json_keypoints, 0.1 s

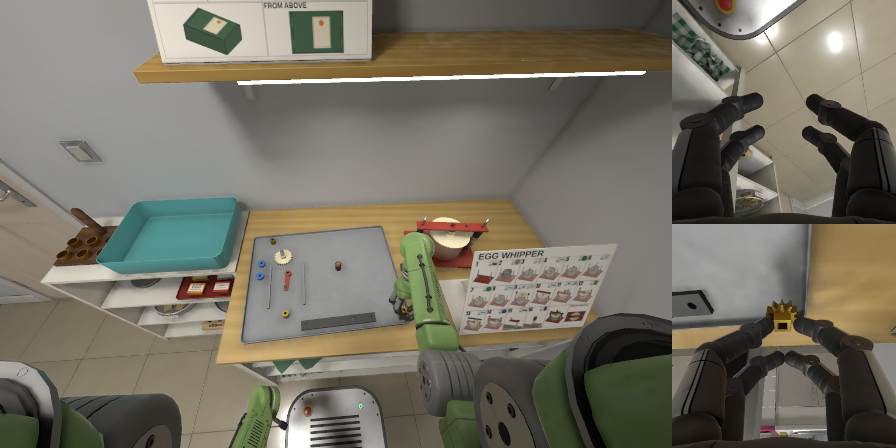R 350 -247 924, -38 0 -93, -1 -100 0, 17, tips 19 -16 147, 18 17 147, -18 8 144, -18 -7 144. L 131 255 606, -10 24 -97, -83 51 21, 40, tips 18 28 147, 18 -28 147, -18 -28 147, -18 28 147. Base. Camera 109 -6 1680, 64 -4 -77, -7 -100 0
{"right": {"points": [394.8, -247.0, 1035.2, 350.0, -228.2, 923.9, 349.7, -265.5, 924.0], "thumb": [18.7, -16.2, 146.9], "index": [18.4, 17.1, 147.1], "middle": [-18.4, 7.7, 143.7], "ring": [-18.4, -7.0, 143.9]}, "left": {"points": [141.9, 226.0, 721.6, 105.6, 270.1, 611.9, 155.5, 239.5, 599.4], "thumb": [18.4, 28.1, 146.7], "index": [18.4, -27.8, 146.5], "middle": [-18.4, -27.8, 146.5], "ring": [-18.4, 27.7, 146.5]}, "base": [0.0, 0.0, 0.000]}

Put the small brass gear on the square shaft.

{"right": {"points": [393.7, -246.9, 1055.7, 348.8, -235.7, 944.4, 348.6, -258.0, 944.5], "thumb": [18.7, -9.7, 144.6], "index": [18.4, 7.4, 143.8], "middle": [-18.4, 6.4, 143.2], "ring": [-18.4, -5.8, 143.5]}, "left": {"points": [141.5, 226.1, 721.4, 105.3, 270.1, 611.7, 155.0, 239.7, 599.3], "index": [18.4, -27.6, 146.7], "middle": [-18.4, -27.6, 146.7], "ring": [-18.4, 28.3, 146.7]}, "base": [0.1, -0.2, 0.000]}
